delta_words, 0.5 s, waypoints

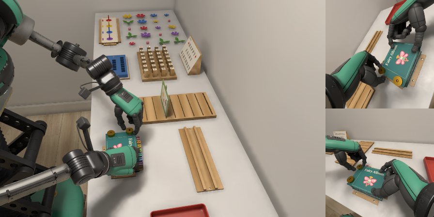R -109 659 607, -14 74 66, 98 0 21, 38, tips 17 11 124, 16 83 125, 6 44 73, -10 40 65, -22 39 58. L -96 656 716, -1 100 0, -90 0 43, 16, tips 13 -24 124, 15 -68 126, 6 -44 74, -10 -40 66, -21 -39 59. Base. Camera 719, 1 62 78, 100 -2 0

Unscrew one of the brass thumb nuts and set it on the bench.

R left 1 down 4 tipaway 0 close 1t498500500i499499500m500500500r500500500l500500500 L near 1 tipaway 0 close 16t503486498i501511498m500500499r500500497l501500497 B500500499
